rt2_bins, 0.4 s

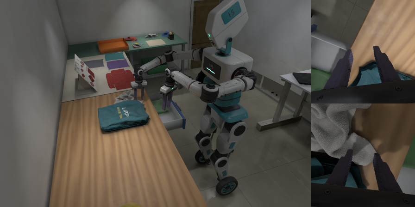R 567 -402 842, 7 0 -100, -100 -1 -7, 45. L 477 10 1003, 12 -6 -99, 83 55 7, 46. Base. Camera 904 1117 1822, -25 -79 -56, -94 33 -4

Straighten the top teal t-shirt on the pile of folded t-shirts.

0 128 128 112 128 131 130 165 128 128 128 128 128 128 164 128 128 128
